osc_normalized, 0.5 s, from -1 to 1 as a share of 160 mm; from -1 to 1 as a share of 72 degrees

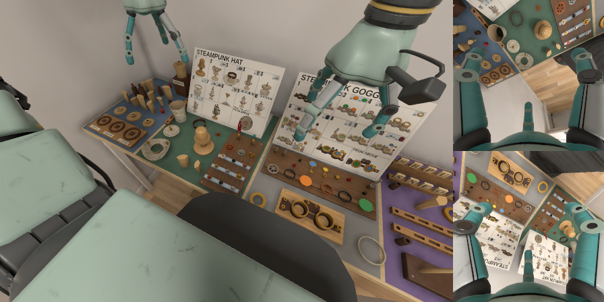R 384 -30 1173, 0 0 -100, 0 100 0, 128, tips 0 -72 147, 62 36 147, -62 36 147. L 450 419 1183, 0 0 -100, 0 -100 0, 142, tips 0 82 147, 71 -41 147, -71 -41 147. Base. Head 26 53. Camera 91 35 1385, 53 27 -80, 45 -90 0

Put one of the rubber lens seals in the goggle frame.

[0.084, -0.026, -0.273, -0.002, 0.003, 0.056, -0.31, 0.000, 0.067, -0.002, -0.108, -0.058, -0.002, 0.108, -0.058, -0.002, 0.000, 0.000, 0.000, 0.000, 0.000, 0.000, -1.00, 0.000, 0.000, 0.000, 0.000, 0.000, 0.000, 0.000, 0.000, 0.000, 0.000, 0.000, 0.000, 0.000, 0.000]
